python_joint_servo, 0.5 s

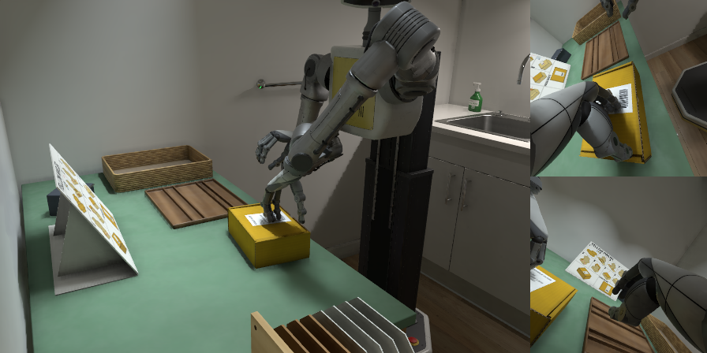R joints 9 14 -72 133 -64 -97 59, 412 -52 979, 63 -8 -77, 76 -9 64, 24, tips 15 31 134, 25 71 136, 7 71 135, -11 71 131. L joints 102 61 -136 111 -62 13 145, 483 198 902, -6 21 -98, -32 92 22, 78, tips 11 -5 134, 24 -97 135, 4 -100 136, -11 -98 131. Torso joints 752. Base. Camera 1070 1127 1396, -46 -83 -33, -88 48 0
right.servo_j([0.151, 0.244, -1.260, 2.323, -1.123, -1.685, 1.032])
right.gripper.move(0.024)
right.move_thumb(0.015, 0.031, 0.134)
right.move_index(0.025, 0.071, 0.136)
right.move_middle(0.007, 0.071, 0.135)
right.move_ring(-0.011, 0.071, 0.131)
left.servo_j([1.780, 1.068, -2.379, 1.943, -1.085, 0.235, 2.538])
left.gripper.move(0.078)
left.move_thumb(0.011, -0.005, 0.134)
left.move_index(0.024, -0.097, 0.135)
left.move_middle(0.004, -0.100, 0.136)
left.move_ring(-0.011, -0.098, 0.131)
torso.move(0.752)
base.move(0.000, 0.000, 0.000)

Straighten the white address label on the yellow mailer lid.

right.servo_j([0.153, 0.241, -1.261, 2.319, -1.128, -1.687, 1.033])
left.servo_j([1.827, 1.048, -2.466, 2.001, -1.133, 0.186, 2.602])
left.gripper.move(0.076)
left.move_thumb(0.012, -0.005, 0.134)
left.move_middle(0.009, -0.098, 0.137)
